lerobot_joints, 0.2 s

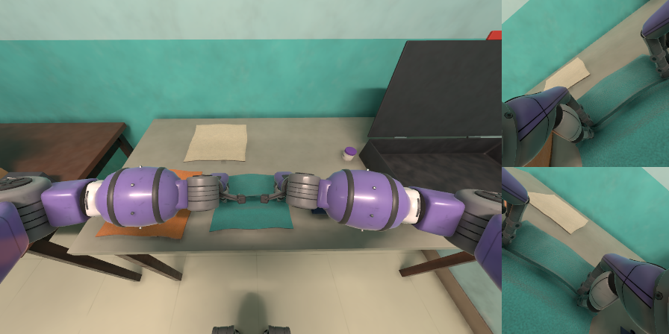R joints 80 42 -87 117 20 -75 81, 469 -95 18, 1 0 -100, 100 2 1, 0, tips 16 34 125, 22 50 126, 3 49 125, -13 47 122. L joints 86 41 -94 118 21 -77 89, 464 91 19, 1 0 -100, -100 -3 -1, 2, tips 16 -35 126, 23 -52 126, 5 -52 126, -13 -47 122. Torso joints 438. Base. Head 0 49. Camera 161 0 518, 66 0 -75, 0 -100 0
{"right_j1.pos": 79.9, "right_j2.pos": 42.5, "right_j3.pos": -86.5, "right_j4.pos": 116.9, "right_j5.pos": 20.0, "right_j6.pos": -75.2, "right_j7.pos": 81.3, "right_grip.pos": 0, "right_thumb_x.pos": 15.5, "right_thumb_y.pos": 33.9, "right_thumb_z.pos": 125.0, "right_index_x.pos": 22.3, "right_index_y.pos": 49.8, "right_index_z.pos": 125.5, "right_middle_x.pos": 3.1, "right_middle_y.pos": 48.8, "right_middle_z.pos": 125.2, "right_ring_x.pos": -12.9, "right_ring_y.pos": 47.4, "right_ring_z.pos": 121.7, "left_j1.pos": 85.5, "left_j2.pos": 41.1, "left_j3.pos": -93.6, "left_j4.pos": 117.6, "left_j5.pos": 20.8, "left_j6.pos": -77.2, "left_j7.pos": 89.0, "left_grip.pos": 2, "left_thumb_x.pos": 15.7, "left_thumb_y.pos": -35.0, "left_thumb_z.pos": 125.6, "left_index_x.pos": 22.6, "left_index_y.pos": -52.3, "left_index_z.pos": 126.3, "left_middle_x.pos": 4.7, "left_middle_y.pos": -51.9, "left_middle_z.pos": 126.0, "left_ring_x.pos": -12.9, "left_ring_y.pos": -47.3, "left_ring_z.pos": 121.9, "t1.pos": 437.8, "forward.pos": 0.0, "left.pos": 0.0, "turn_left.pos": 0.0, "pan.pos": 0.1, "tilt.pos": 48.8}

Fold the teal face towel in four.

{"right_j1.pos": 80.5, "right_j2.pos": 42.7, "right_j3.pos": -86.0, "right_j4.pos": 117.9, "right_j5.pos": 20.9, "right_j6.pos": -76.3, "right_j7.pos": 80.9, "right_grip.pos": 0, "right_thumb_x.pos": 18.7, "right_thumb_y.pos": 66.3, "right_thumb_z.pos": 110.8, "right_index_x.pos": 18.4, "right_index_y.pos": 30.8, "right_index_z.pos": 116.4, "right_middle_x.pos": 4.7, "right_middle_y.pos": 40.1, "right_middle_z.pos": 120.3, "right_ring_x.pos": -12.8, "right_ring_y.pos": 47.2, "right_ring_z.pos": 121.6, "left_j1.pos": 86.1, "left_j2.pos": 41.5, "left_j3.pos": -93.0, "left_j4.pos": 118.7, "left_j5.pos": 21.6, "left_j6.pos": -78.2, "left_j7.pos": 88.6, "left_grip.pos": 0, "left_thumb_x.pos": 19.1, "left_thumb_y.pos": -68.7, "left_thumb_z.pos": 110.6, "left_index_x.pos": 18.8, "left_index_y.pos": -32.2, "left_index_z.pos": 116.9, "left_middle_x.pos": 4.6, "left_middle_y.pos": -42.6, "left_middle_z.pos": 120.4, "left_ring_x.pos": -12.8, "left_ring_y.pos": -47.7, "left_ring_z.pos": 121.5, "t1.pos": 437.8, "forward.pos": -0.1, "left.pos": -0.1, "turn_left.pos": 0.0, "pan.pos": 0.1, "tilt.pos": 48.8}
